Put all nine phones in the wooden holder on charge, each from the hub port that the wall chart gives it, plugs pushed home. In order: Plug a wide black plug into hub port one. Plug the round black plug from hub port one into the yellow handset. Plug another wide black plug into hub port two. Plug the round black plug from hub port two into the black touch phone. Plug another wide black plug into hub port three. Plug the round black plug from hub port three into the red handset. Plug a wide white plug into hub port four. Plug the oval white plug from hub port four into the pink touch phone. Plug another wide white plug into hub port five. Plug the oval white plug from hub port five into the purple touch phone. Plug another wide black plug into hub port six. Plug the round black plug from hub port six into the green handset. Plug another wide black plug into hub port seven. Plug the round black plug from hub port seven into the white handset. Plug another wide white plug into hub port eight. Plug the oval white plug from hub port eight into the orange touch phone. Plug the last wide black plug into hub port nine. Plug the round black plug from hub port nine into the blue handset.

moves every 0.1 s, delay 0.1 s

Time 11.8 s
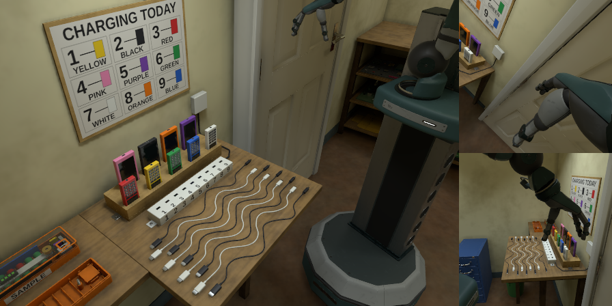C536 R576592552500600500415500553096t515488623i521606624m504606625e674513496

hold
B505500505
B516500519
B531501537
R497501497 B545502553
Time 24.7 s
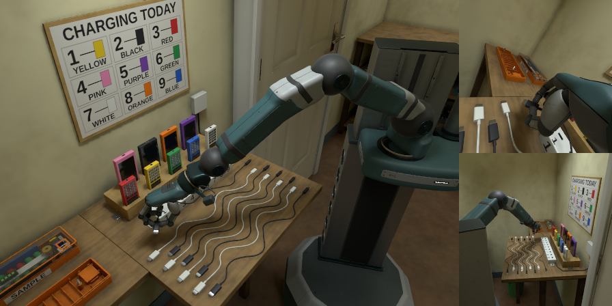C536 R456672403474595482405471486004t518532607i519557610m507545564e566582441

R502493504522483511500
R502495504522484511500
R501495505522484511500
R502496506523485511500
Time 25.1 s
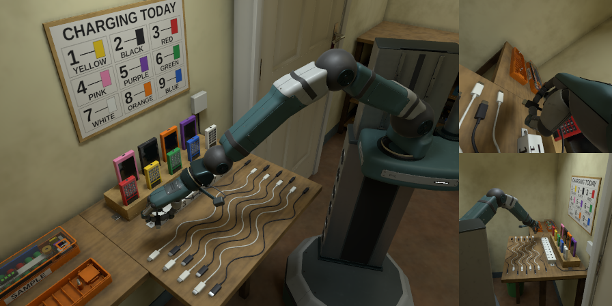C536 R456669405460591504418466453004t518532607i519558610m507545564e568579441

R502496506523485511500
R502496506523485511500
R501496508524486511500
R501497513524487512500
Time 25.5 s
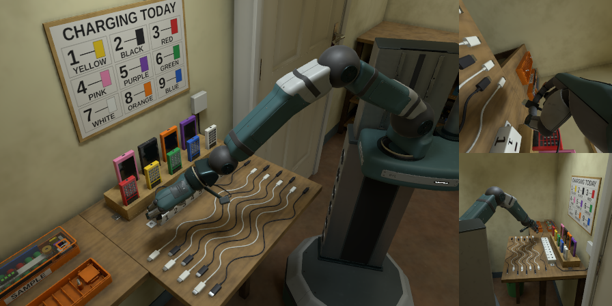C536 R456667408445581521434473430004t518532607i519558610m507545564e569577441

R500499522523489511500
R499502534522493510500
R496506536517496508500
R492511529510499504500
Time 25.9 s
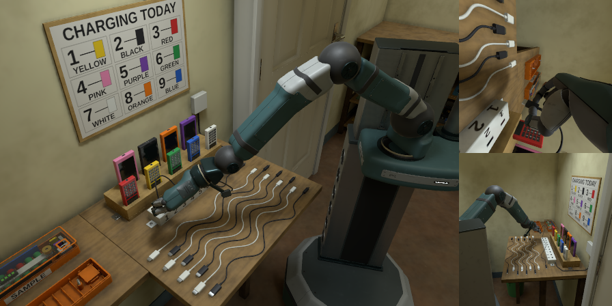C536 R456666418427558536452494412004t518532607i519558610m507545564e570576443

R490514519505501501500
R491513511
R494508507
hold
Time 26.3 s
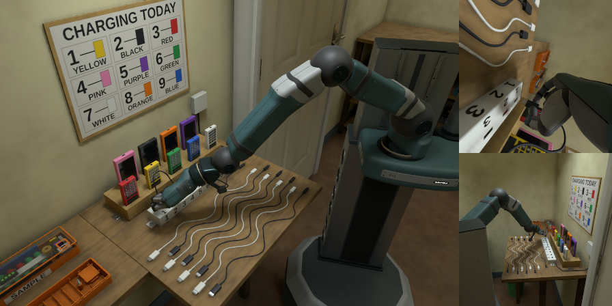C536 R452670426425552541453501412004t518532607i519558610m507545564e566580446

R499501501
R500500500500500501500
hold
hold
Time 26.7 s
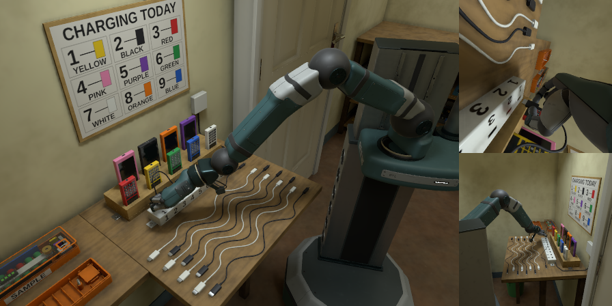C536 R451671427425551541452501412004t518532607i519558610m507545564e566581446

hold
R500504499500500501500
R501508498500500502500
R501508498
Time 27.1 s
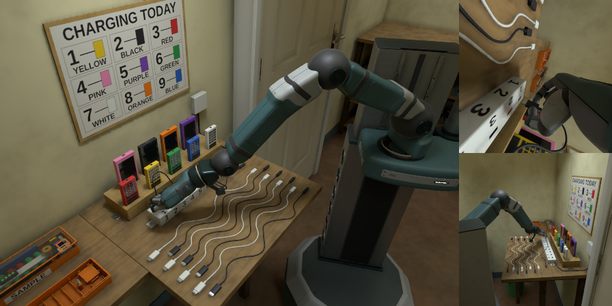C536 R451672427424550541452500412004t518532607i519558610m507545564e566581446

R500505499500500501500
R500504500
R500503500
R500503500
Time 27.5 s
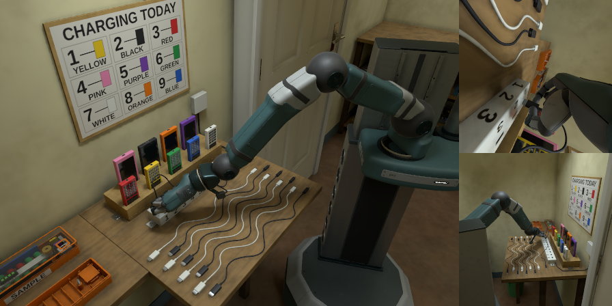C536 R451674427423549541453499412004t518532607i519558610m507545564e565583446

Rt502504497
Rt502505497i501491496m500500499
Rt502506496i501491495
Rt501507496i501490495
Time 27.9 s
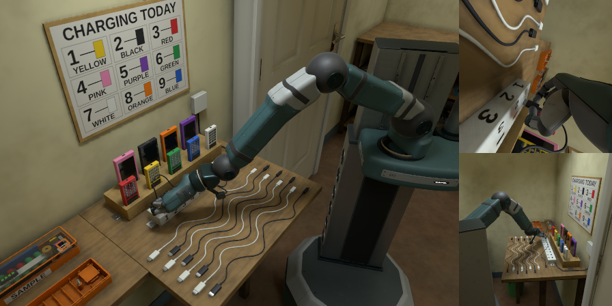C536 R451674427423549541453499412004t519532607i519557610m507545564e564583446

Ri501489494
Rt501510494i502487492
Rt502516490i504482487m500500501
R501502499t503520487i505478484
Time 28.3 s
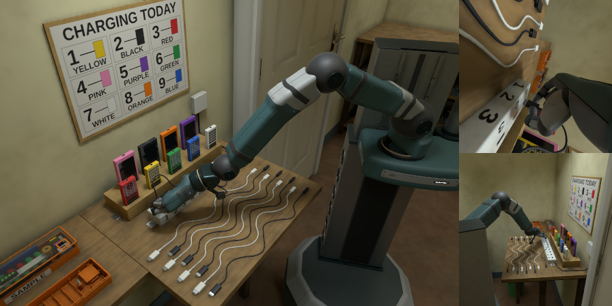C536 R451674427423549541453499412004t519533607i520558610m507545563e564583446

R502505501i502477483m500501500
R501507501m500500499
R500510500
R501512500
